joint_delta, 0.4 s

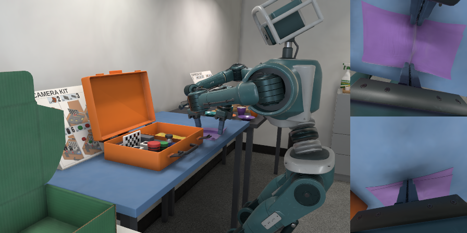R joints 94 32 -109 90 -76 82 51, 447 -152 15, -24 -2 -97, 5 -100 1, 2. L joints 75 -14 -90 84 69 -94 99, 339 -163 15, 12 2 -99, 4 -100 -1, 2. Torso joints 336. Base. Camera -136 1273 417, 44 -87 -21, -89 -46 1

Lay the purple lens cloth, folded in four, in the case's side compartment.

R546507500516535523506501 L537503532516535477505501 B500500500
